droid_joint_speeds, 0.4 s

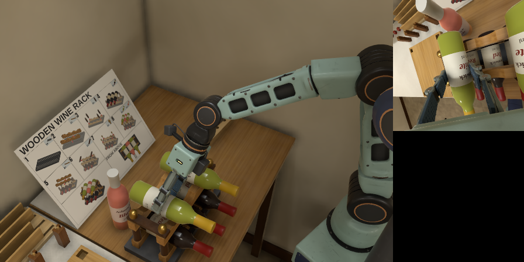R joints -31 8 8 112 25 41 5, 377 374 199, 9 45 -89, 31 -86 -41, 57. Torso joints 309. Base. Camera -145 724 1070, 53 -47 -71, -65 -76 0

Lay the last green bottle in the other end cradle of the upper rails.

[0.02, 0.06, 0.01, 0.05, 0.05, -0.08, -0.07, 0.67, 0.000, 0.000, 0.000, 0.000]
